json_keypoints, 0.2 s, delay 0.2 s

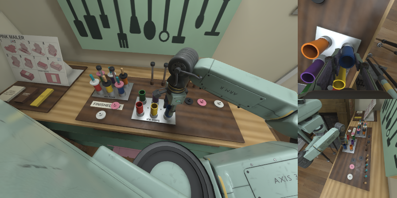R 499 56 106, 0 0 -100, -82 -58 0, 34. Base. Head 26 52. Camera 224 33 514, 55 27 -79, 44 -90 0
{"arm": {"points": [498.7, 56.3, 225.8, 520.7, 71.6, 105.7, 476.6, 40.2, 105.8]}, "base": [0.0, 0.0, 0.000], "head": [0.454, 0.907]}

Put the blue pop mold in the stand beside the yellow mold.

{"arm": {"points": [499.1, 56.6, 225.1, 526.5, 75.6, 105.0, 471.4, 36.9, 105.2]}}
